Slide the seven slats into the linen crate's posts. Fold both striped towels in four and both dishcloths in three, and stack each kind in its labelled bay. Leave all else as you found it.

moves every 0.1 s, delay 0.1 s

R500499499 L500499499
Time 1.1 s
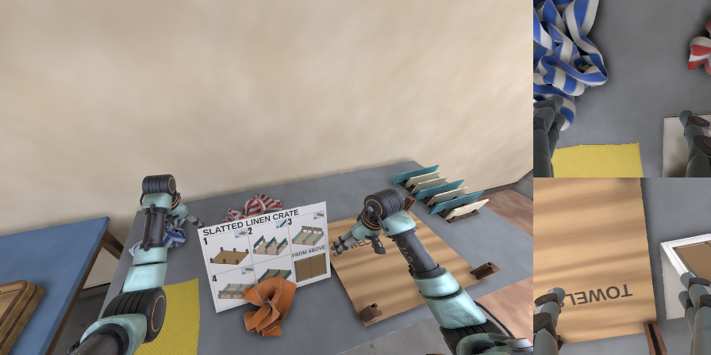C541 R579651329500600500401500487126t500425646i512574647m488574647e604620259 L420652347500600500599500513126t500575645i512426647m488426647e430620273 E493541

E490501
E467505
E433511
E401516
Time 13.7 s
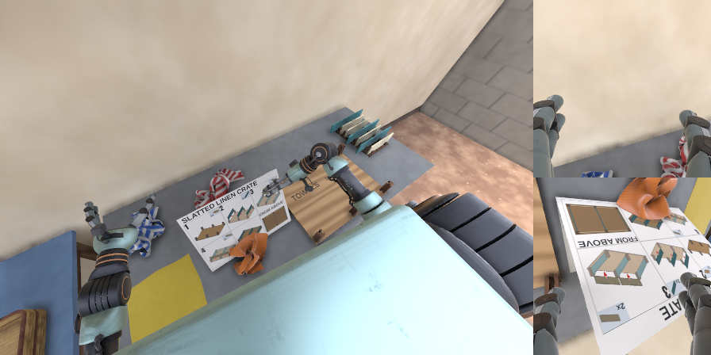C555 R511655345439579495438448442126t500425646i512574647m488574647e589619282 L395618308468505594594517531126t500575645i512426647m488426647e437624178 E475555

R475492502502506524500
R476487505502509524500
R479483509502512524500
R484479513502514524500
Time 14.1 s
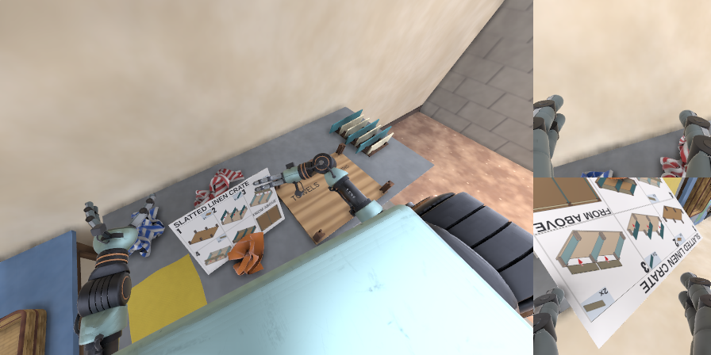C555 R500650347415553505453430446126t500424645i512574647m488574647e590621277 L395618308468505594594517531126t500575645i512426647m488426647e437624178 E475555

R490475518502517524500
R496472523500520524500
R502471526498522524500
R508470528497523523500
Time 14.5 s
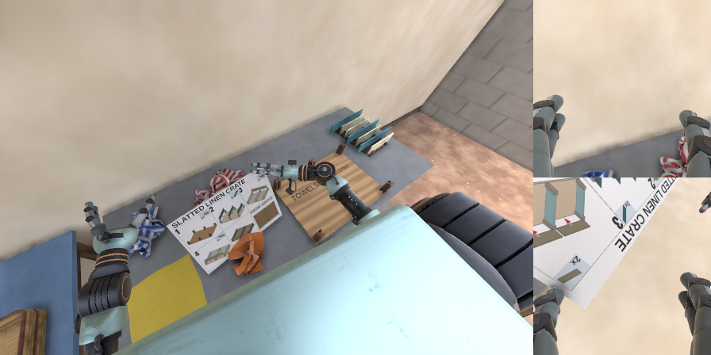C555 R496638356407522529467417456126t500424645i512574647m488574647e590621271 L395618309468505594594517531126t500575645i512426647m488426647e437624178 E475555

R515471530495525523500
R521474531492526522500
R527479530489526521500
R531486528486526520500
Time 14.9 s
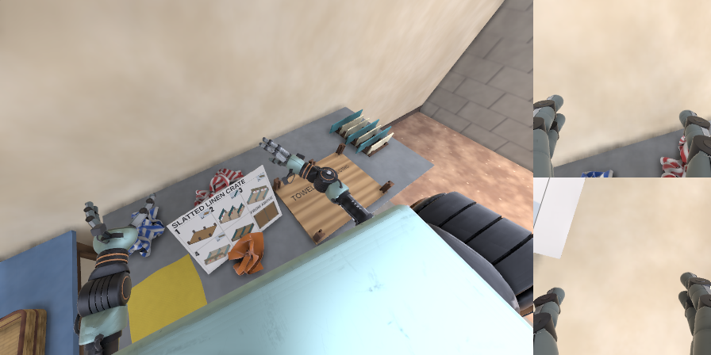C555 R504626370420498560483405474126t500425645i512574647m488574647e591622267 L395618308468505595594517531126t500575645i512426647m488426647e437624178 E475555

R532496524483526519500
R532505519481524517500
R530514513479522515500
R529522508476521513500
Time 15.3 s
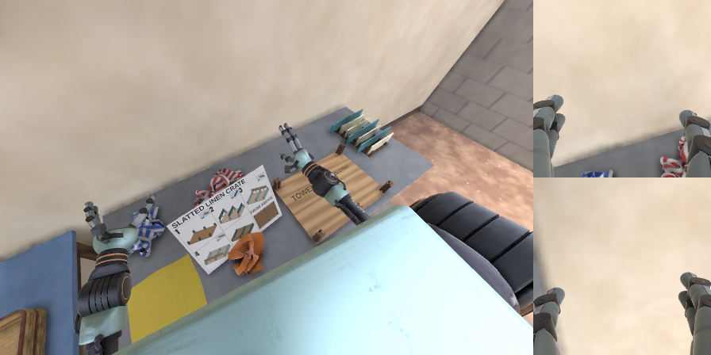C555 R518626380447500584504400502126t500425645i512574647m488574647e592621264 L395618308468505595594517531126t500575645i512426647m488426647e437624178 E475555

R525531501474518511500
R521537494472516509500
R516540487471513507500
R512541481471510504500
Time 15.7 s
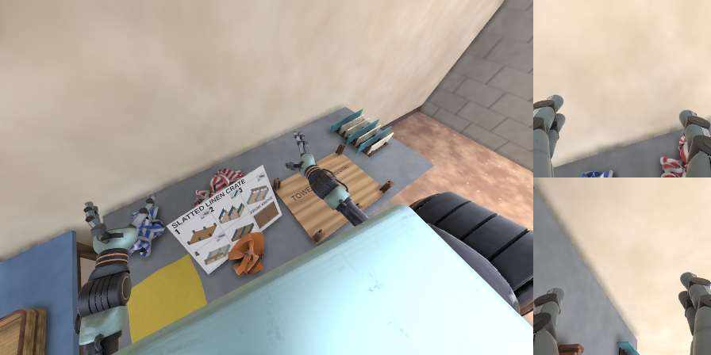C555 R529641380467528590524410536126t500425645i512574647m488574647e592621261 L395618308468505594594517531126t500575645i512426647m488426647e437624178 E475555

R509541477471507501500
R507537475472503498500
R506533475474500495500
R506528476476496493500
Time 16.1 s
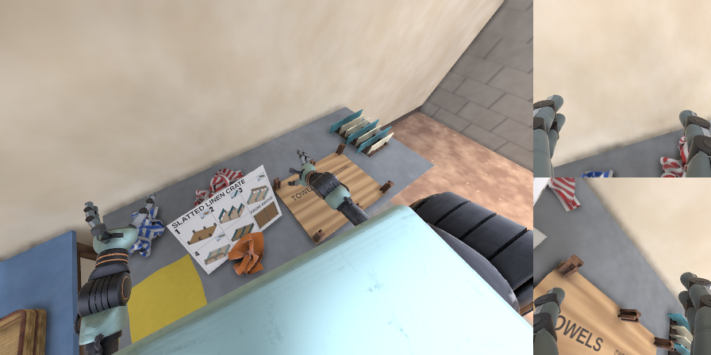C555 R533659370474562574528432568126t500425645i512574647m488574647e592621261 L395618309468505594594517531126t500575645i512426647m488426647e437624178 E475555

R507522478478493491500
R510516481479489489500
R513511486482487488500
R516506490484485487500
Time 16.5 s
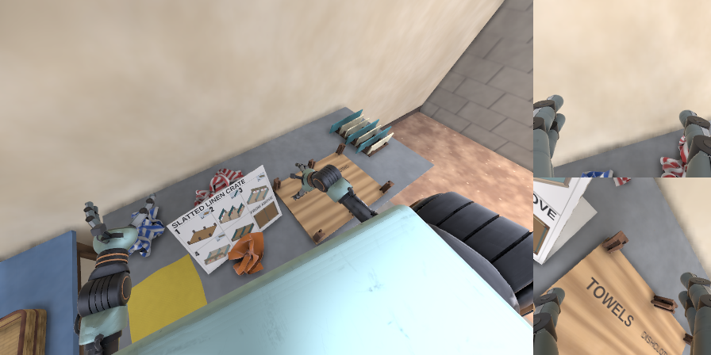C555 R536668361478585548510453588126t500425645i512574647m488574647e594620266 L395618309468505594594517531126t500575645i512426647m488426647e437624178 E475555

R518502493485484487500
R520497496487484488500
R521493499488484489500
R521491500490485490500
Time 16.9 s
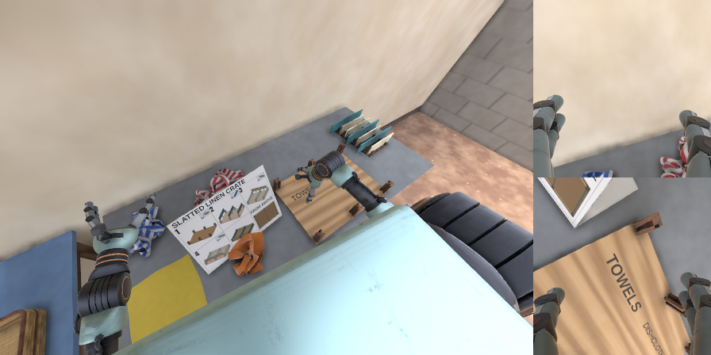C555 R544669357486596525482473594126t500425645i512574647m488574647e597616276 L395618308468505594594517531126t500575645i512426647m488426647e437624178 E475555

R521490501491486492500
R520488502492487493500
R517488502493489494500
R515488501494490494500
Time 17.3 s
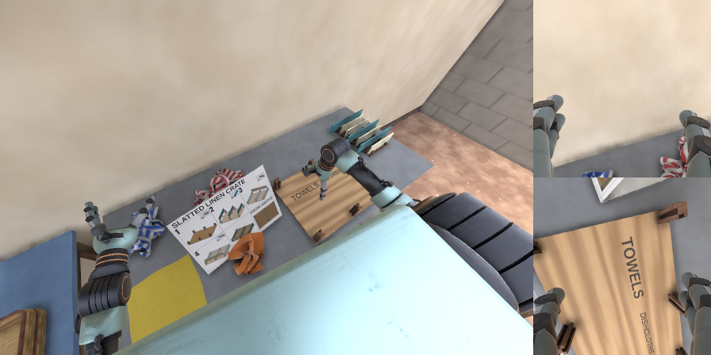C555 R553664358493599511461488591126t500425645i512574647m488574647e600612284 L395618308468505594594517531126t500575645i512426647m488426647e437624178 E475555

R513489501494492495500
R511490501495493497500
R509492501497494498500
R507494500498496498500
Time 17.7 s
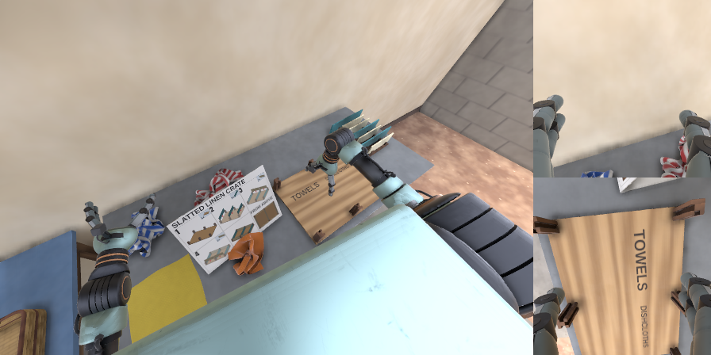C555 R558660358498600503451497587126t500425645i512574647m488574647e601609289 L395618308468505594594517531126t500575645i512426647m488426647e437624178 E475555

R504496500498498499500
R502497499499499499500 L500499499
R501499499
hold
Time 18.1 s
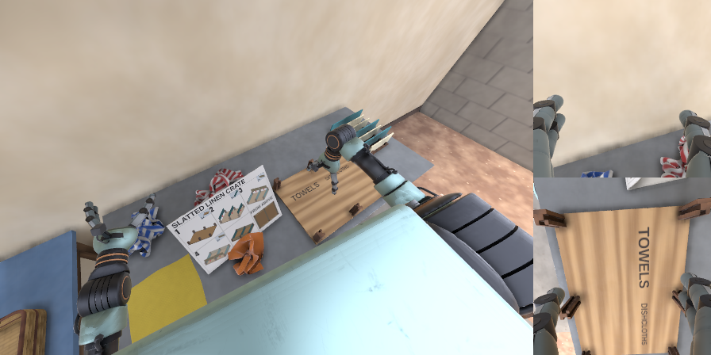C555 R560659358500600500447500585126t500425645i512574647m488574647e601607291 L395618308468505594594517531126t500575645i512426647m488426647e437624178 E475555

hold
hold
B500494501
B501483503
B501468506
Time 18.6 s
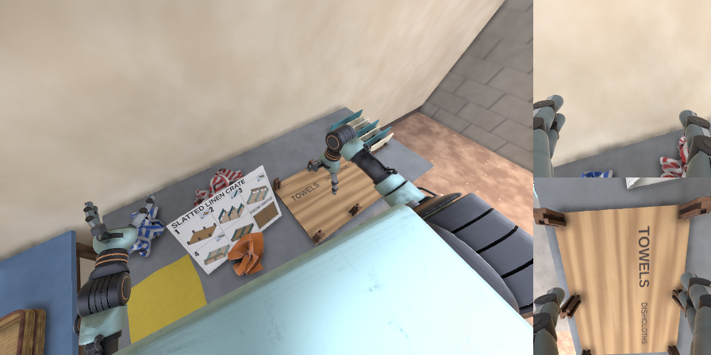C555 R561658359500600500447500585126t500425645i512574647m488574647e602607291 L396618309468505595594516531126t500575645i512426647m488426647e438624178 E475555

B502456508
B502445510
B503439511
B503437512
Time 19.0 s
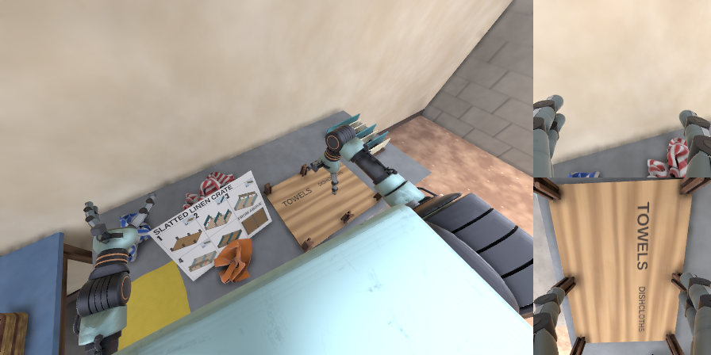C555 R560659358500600500447500585126t500425645i512574647m488574647e599607289 L395618308468505595594517531126t500575645i512426647m488426647e434624177 E475555

B503438512
B503444511
B502455508
B501466506
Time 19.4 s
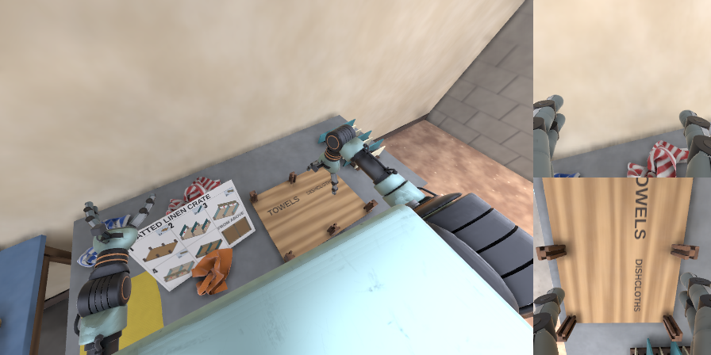C555 R560659358500600500447500585126t500425645i512574647m488574647e598607289 L395618308468505594593517531126t500575645i512426647m488426647e434624176 E475555

B501480504
hold
hold
hold
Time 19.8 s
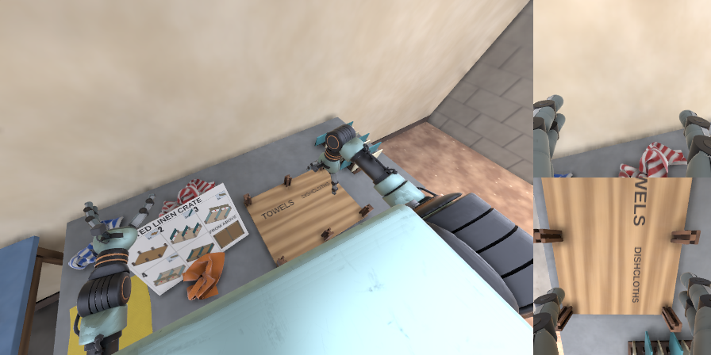C555 R560659358500600500447500585126t500425645i512574647m488574647e601607290 L395618308467505594593517531126t500575645i512426647m488426647e437624177 E475555

hold
hold
hold
hold
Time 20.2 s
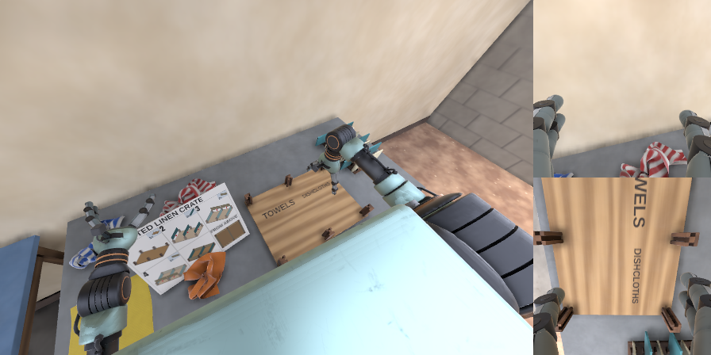C555 R560659358500600500447500585126t500425645i512574647m488574647e601607291 L395618308468505594594517531126t500575645i512426647m488426647e437624178 E475555

hold
hold
B500495501
B501485502
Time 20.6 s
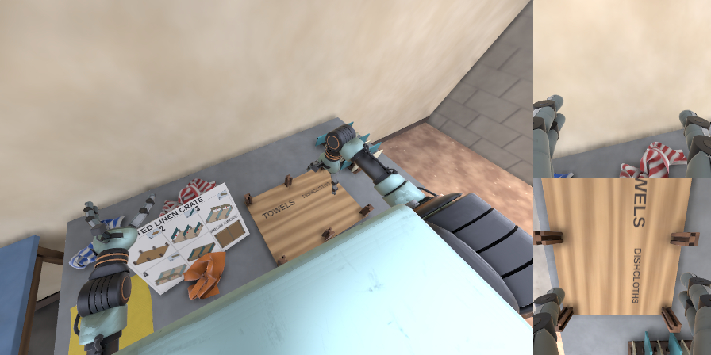C555 R560659358500600500447500585126t500425645i512574647m488574647e602607291 L395618308468505594594517531126t500575645i512426647m488426647e437624178 E475555

B501473504
B501461505
B502451507
B503442508
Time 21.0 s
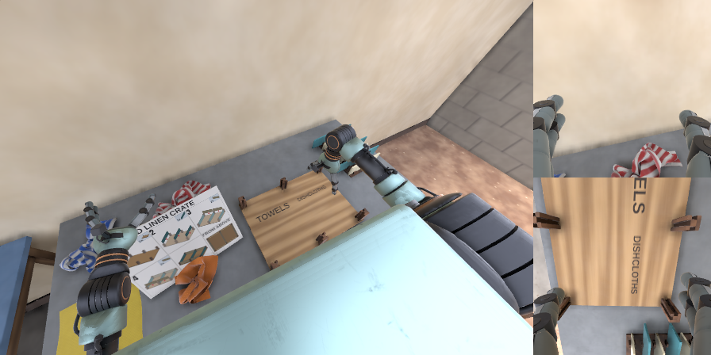C555 R560658358500600500447500585126t500425645i512574647m488574647e600607290 L395618309468505595594516531126t500575645i512426647m488426647e435624177 E475555

B503436509
B503434509
B503434510
B503438509
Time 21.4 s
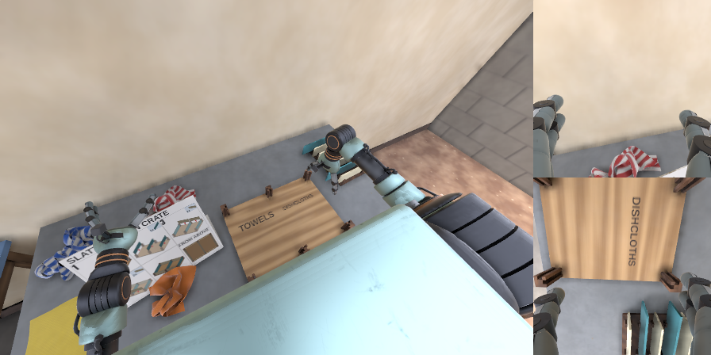C555 R560659358500600500447500585126t500425645i512574647m488574647e599607289 L395618308468505595594517531126t500575645i512426647m488426647e434624176 E475555

B502442509
B502448508
B502457506
B501469504
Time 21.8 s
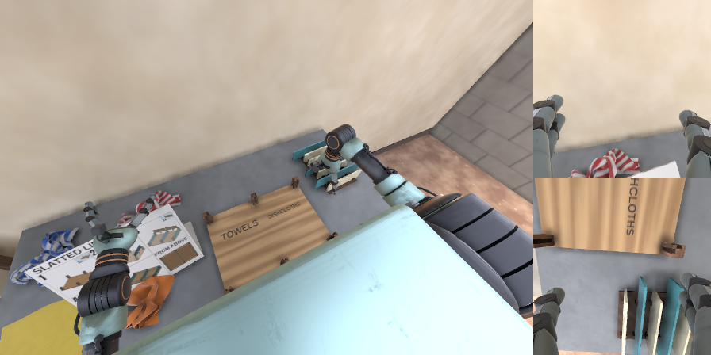C555 R560659358500600500447500585126t500425645i512574647m488574647e599607289 L395618308468505594593517531126t500575645i512426647m488426647e435624177 E475555

B501481503
hold
hold
hold
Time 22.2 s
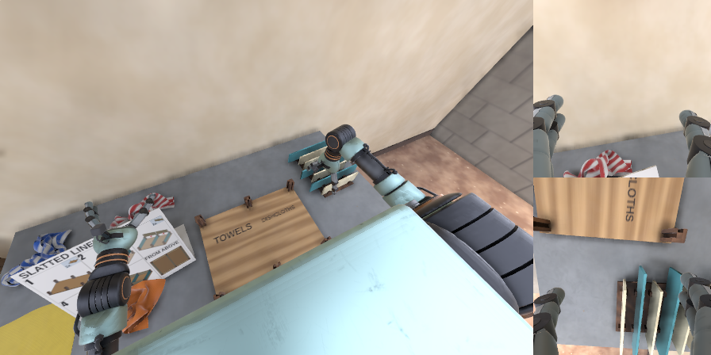C555 R560659358500600500447500585126t500425645i512574647m488574647e600607290 L395618308467505594593517531126t500575645i512426647m488426647e436624177 E475555

hold
hold
hold
hold
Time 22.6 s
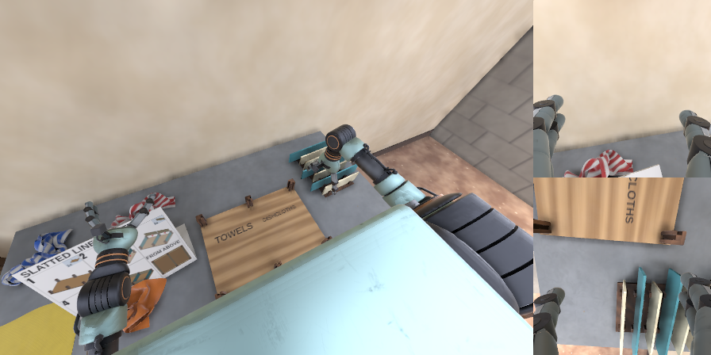C555 R560659358500600500447500585126t500425645i512574647m488574647e601607291 L395618308468505594594517531126t500575645i512426647m488426647e437624178 E475555

hold
hold
hold
hold
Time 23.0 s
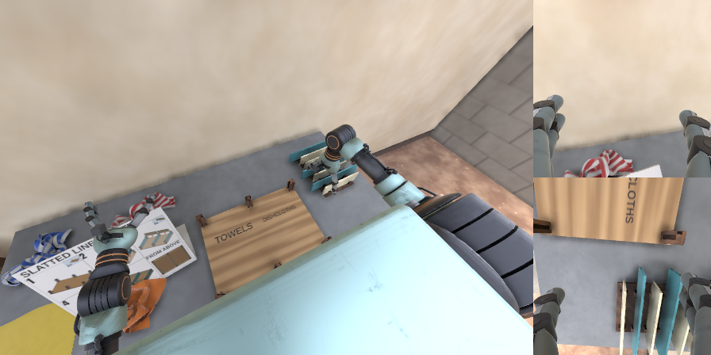C555 R560659358500600500447500585126t500425645i512574647m488574647e602607291 L395618308468505594594517531126t500575645i512426647m488426647e437624178 E475555

R500496500e500497500 L500496499e500497500
R500489499e500489500 L500489499e500489500
R500480499e500481500 L500481499e500481500
R500476499e501477500 L500476499e500478500
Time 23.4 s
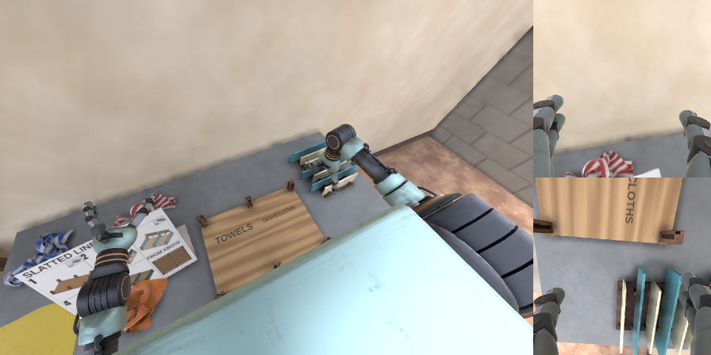C555 R560658358500600500447500585126t500425645i512574647m488574647e601608291 L395618308468505595594517531126t500575645i512426647m488426647e437626178 E475555

R500477499e500478501 L500477499e499478500
R500481499e499480499 L500481499e500479500
R500488500e499487499 L500488499e501485500
hold
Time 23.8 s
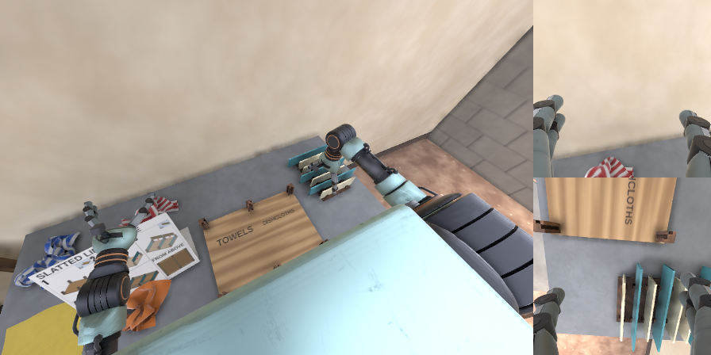C555 R560658358500600500447500585126t500425645i512574647m488574647e602608291 L395618308468505595594517531126t500575645i512426647m488426647e437625178 E475555

R500499499 L500500500
hold
hold
L500499499
B500498502
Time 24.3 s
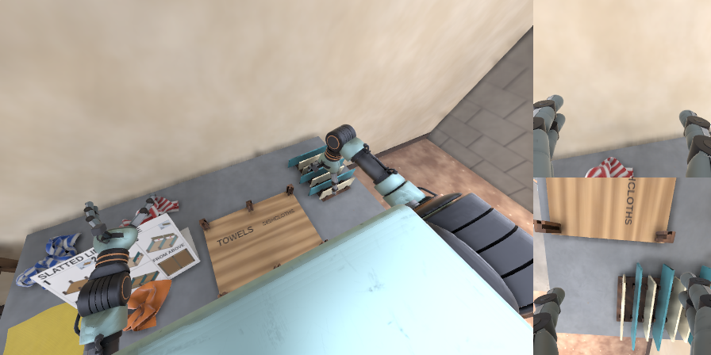C555 R560659358500600500447500585126t500425645i512574647m488574647e601607291 L395618308468505594594517531126t500575645i512426647m488426647e437625178 E475555

B498490509
B497480520
B495469531
B494459541
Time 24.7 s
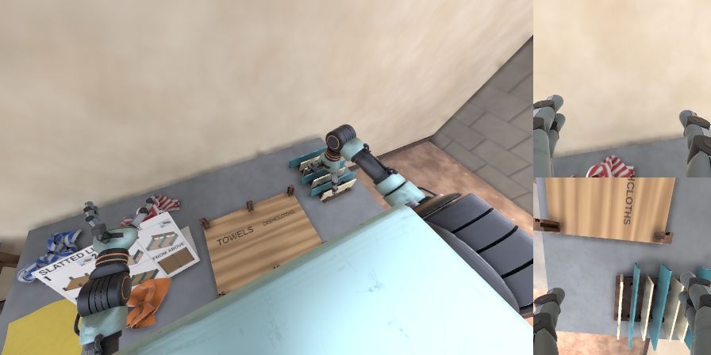C555 R561658358501600500447500585126t500425645i512574647m488574647e603607291 L396618309468505595594516531126t500575645i512426647m488426647e439625178 E475555

B493450548
B493443555
B492436562
B492434565
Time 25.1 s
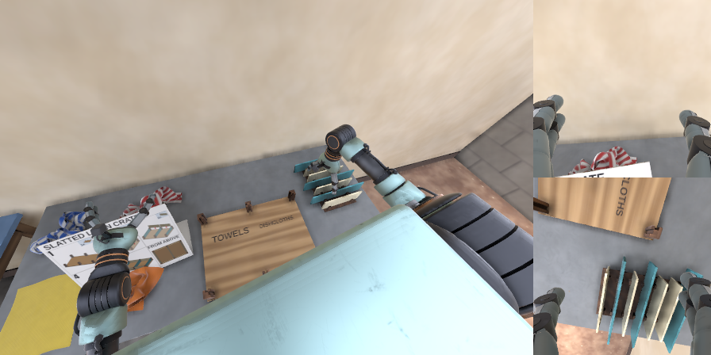C555 R560658358500600500447500585126t500425645i512574647m488574647e602607291 L395618309468505595594516531126t500575645i512426647m488426647e438624178 E475555

B492431568
B493432568
R499500500 B493432567
B493437563
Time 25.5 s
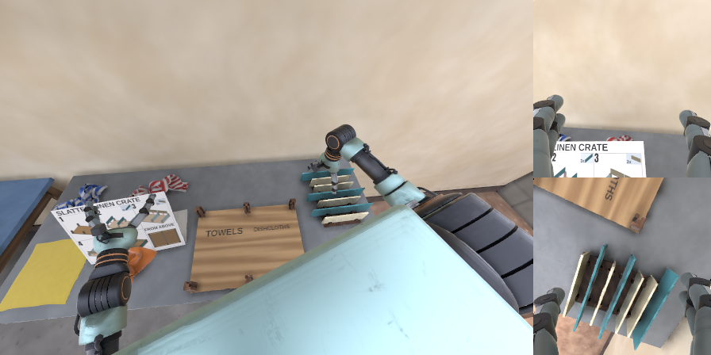C555 R560659358500600500447500585126t500425645i512574647m488574647e601607291 L395618309468504595594517531126t500575645i512426647m488426647e437625178 E475555

B493443557
B493449551
B494457542
B495466534
